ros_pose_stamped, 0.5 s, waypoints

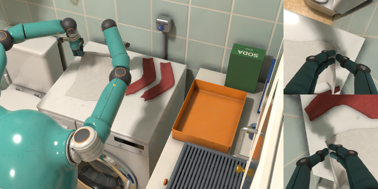R 720 -59 954, 29 0 -96, -96 -4 -29, 0, tips 0 -13 144, 12 3 147, -12 4 146. L 664 131 956, 28 5 -96, 93 21 29, 0, tips 0 20 143, 12 4 144, -12 4 144. Base. Camera -564 -744 2181, 63 28 -72, 37 -93 -3
right_pose: {position: {x: 0.7202, y: -0.0594, z: 0.9540}, orientation: {x: -0.715, y: 0.684, z: -0.103, w: 0.101}}
right_gripper: {position: 0.0000}
right_thumb: {thumb_x: 0.0000, thumb_y: -0.0126, thumb_z: 0.1443}
right_index: {index_x: 0.0115, index_y: 0.0025, index_z: 0.1466}
right_middle: {middle_x: -0.0115, middle_y: 0.0043, middle_z: 0.1462}
left_pose: {position: {x: 0.6636, y: 0.1312, z: 0.9559}, orientation: {x: 0.617, y: 0.773, z: 0.111, w: 0.095}}
left_gripper: {position: 0.0000}
left_thumb: {thumb_x: 0.0000, thumb_y: 0.0204, thumb_z: 0.1430}
left_index: {index_x: 0.0115, index_y: 0.0045, index_z: 0.1440}
left_middle: {middle_x: -0.0115, middle_y: 0.0045, middle_z: 0.1442}
base: {forward: 0.0000, left: 0.0000, turn_left: 0.000}

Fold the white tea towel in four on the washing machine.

right_pose: {position: {x: 0.6398, y: -0.0787, z: 0.9637}, orientation: {x: -0.722, y: 0.690, z: -0.040, w: 0.036}}
right_thumb: {thumb_x: 0.0000, thumb_y: 0.0160, thumb_z: 0.1276}
right_index: {index_x: 0.0115, index_y: -0.0216, index_z: 0.1324}
right_middle: {middle_x: -0.0115, middle_y: -0.0186, middle_z: 0.1332}
left_pose: {position: {x: 0.5839, y: 0.1127, z: 0.9638}, orientation: {x: 0.624, y: 0.779, z: 0.045, w: 0.037}}
left_thumb: {thumb_x: 0.0000, thumb_y: -0.0043, thumb_z: 0.1316}
left_index: {index_x: 0.0115, index_y: 0.0215, index_z: 0.1325}
left_middle: {middle_x: -0.0115, middle_y: 0.0225, middle_z: 0.1327}
base: {forward: -0.0001, left: 0.0002, turn_left: 0.000}
